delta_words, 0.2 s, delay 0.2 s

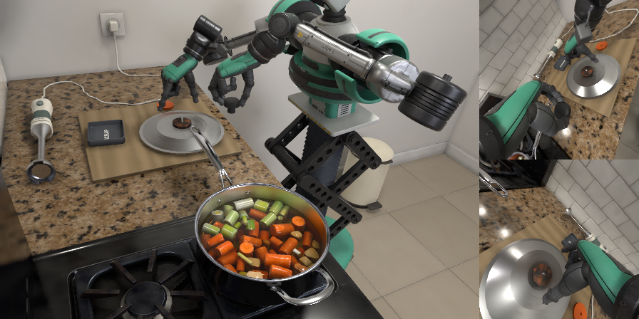R -142 502 989, 0 100 -1, -80 0 -60, 69, tips 16 -9 124, 15 106 123, 6 43 74, -9 39 64, -21 38 58. L 9 409 839, 0 100 0, 98 0 -19, 32, tips 16 -23 124, 23 -70 125, 7 -70 125, -10 -43 56, -22 -42 51. Base. Camera 1521, 4 57 82, 100 -7 0

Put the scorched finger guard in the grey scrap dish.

R right 2 down 6 near 1 close 11t500506500i500485501m500500500r500501501l500502502 L right 0 close 15t503469489i498517495m499515495r500500500l501501501 B500500500
